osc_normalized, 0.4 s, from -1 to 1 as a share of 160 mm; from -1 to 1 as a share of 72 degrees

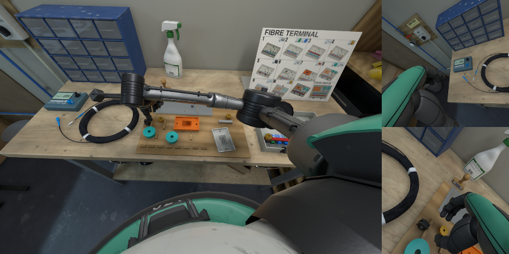R 462 21 973, -1 1 -100, 97 -24 -1, 33, tips 15 22 125, 23 70 125, 6 71 125, -10 40 66, -22 39 59. L 361 378 1302, 0 -1 -100, -99 -16 0, 96, tips 15 12 123, 21 -106 124, 4 -106 125, -13 -107 122, -28 -104 102. Base. Head -18 52. Camera 95 -23 1364, 54 -19 -82, -30 -95 2

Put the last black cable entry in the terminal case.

[-0.001, 0.127, -0.089, -0.002, -0.005, -0.078, 0.32, 0.000, 0.000, 0.000, 0.000, 0.000, 0.000, 0.000, 0.000, 0.000, 0.000, 0.000, 0.000, 0.000, 0.000, 0.000, 0.000, 0.000, 0.000, 0.000, 0.000, 0.000, -1.00, 0.000, 0.000, 0.000, 0.000, 0.000, 0.000, 0.000, 0.000, 0.000, 0.000, 0.000, 0.000, 0.000, 0.000, 0.000, 0.000, 0.000, 0.000, 0.000, 0.000]
